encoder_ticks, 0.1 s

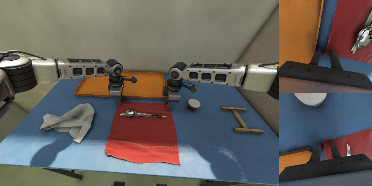R joints 85 29 -106 83 89 -72 -35, 489 -138 15, -2 0 -100, -100 2 2, 30. L joints 85 25 -106 76 -88 72 -40, 505 129 13, -3 0 -100, -100 1 3, 30. Torso joints 390. Base. Camera 121 4 465, 70 3 -71, 4 -100 0
3016,2377,847,2987,3060,1224,1651,30,3019,2334,837,2914,1044,2867,1598,30,390,0,0,2048

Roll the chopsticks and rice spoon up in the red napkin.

3010,2375,846,2982,3056,1229,1649,30,3014,2331,835,2912,1040,2862,1600,30,390,0,0,2048
